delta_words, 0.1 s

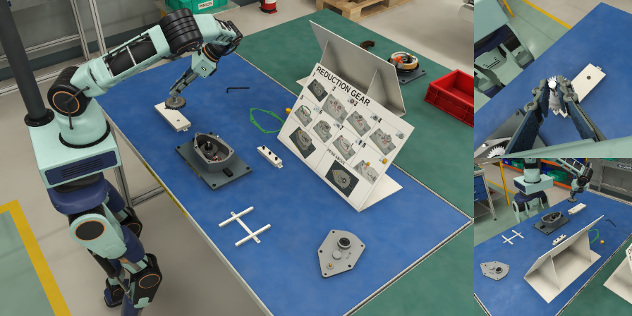R -224 894 1346, -69 72 -3, -6 -1 100, 15. Base. Camera 1057, -1 67 74, 100 1 0

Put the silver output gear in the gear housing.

R right 15 up 6 near 25 ccw 14 close 15
